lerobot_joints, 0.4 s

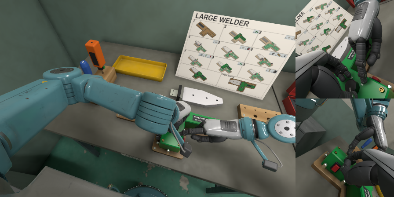R joints 76 60 -92 119 116 -31 -61, 386 -101 810, 0 34 -94, 1 94 34, 0, tips 33 78 94, 29 110 121, 5 40 64. L joints 75 19 -83 129 32 -96 73, 394 -17 848, 0 0 -100, -90 44 0, 33, tips 15 -22 124, 24 -68 125, 6 -70 125. Torso joints 219. Base. Head 16 53. Camera 177 20 1264, 57 16 -80, 28 -96 0
{"right_j1.pos": 75.6, "right_j2.pos": 60.2, "right_j3.pos": -91.5, "right_j4.pos": 118.5, "right_j5.pos": 115.9, "right_j6.pos": -31.2, "right_j7.pos": -61.2, "right_grip.pos": 0, "right_thumb_x.pos": 32.9, "right_thumb_y.pos": 77.9, "right_thumb_z.pos": 94.5, "right_index_x.pos": 29.1, "right_index_y.pos": 110.2, "right_index_z.pos": 121.1, "right_middle_x.pos": 5.0, "right_middle_y.pos": 40.4, "right_middle_z.pos": 64.3, "left_j1.pos": 74.6, "left_j2.pos": 19.0, "left_j3.pos": -83.0, "left_j4.pos": 129.5, "left_j5.pos": 31.7, "left_j6.pos": -95.5, "left_j7.pos": 73.5, "left_grip.pos": 34, "left_thumb_x.pos": 15.4, "left_thumb_y.pos": -21.7, "left_thumb_z.pos": 124.1, "left_index_x.pos": 23.9, "left_index_y.pos": -68.4, "left_index_z.pos": 125.4, "left_middle_x.pos": 6.2, "left_middle_y.pos": -70.0, "left_middle_z.pos": 125.0, "t1.pos": 219.4, "forward.pos": 0.0, "left.pos": 0.0, "turn_left.pos": 0.0, "pan.pos": 16.0, "tilt.pos": 53.4}

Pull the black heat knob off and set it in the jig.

{"right_j1.pos": 74.2, "right_j2.pos": 59.6, "right_j3.pos": -91.5, "right_j4.pos": 117.4, "right_j5.pos": 115.9, "right_j6.pos": -30.9, "right_j7.pos": -62.5, "right_grip.pos": 0, "right_thumb_x.pos": 32.7, "right_thumb_y.pos": 77.7, "right_thumb_z.pos": 95.0, "right_index_x.pos": 29.1, "right_index_y.pos": 110.0, "right_index_z.pos": 120.9, "right_middle_x.pos": 5.0, "right_middle_y.pos": 40.4, "right_middle_z.pos": 64.2, "left_j1.pos": 74.3, "left_j2.pos": 19.2, "left_j3.pos": -83.3, "left_j4.pos": 129.2, "left_j5.pos": 31.2, "left_j6.pos": -95.0, "left_j7.pos": 73.4, "left_grip.pos": 29, "left_thumb_x.pos": 15.4, "left_thumb_y.pos": -20.0, "left_thumb_z.pos": 124.2, "left_index_x.pos": 23.9, "left_index_y.pos": -60.3, "left_index_z.pos": 125.5, "left_middle_x.pos": 6.2, "left_middle_y.pos": -63.5, "left_middle_z.pos": 125.0, "t1.pos": 219.3, "forward.pos": -0.1, "left.pos": -0.2, "turn_left.pos": 0.0, "pan.pos": 16.1, "tilt.pos": 53.3}
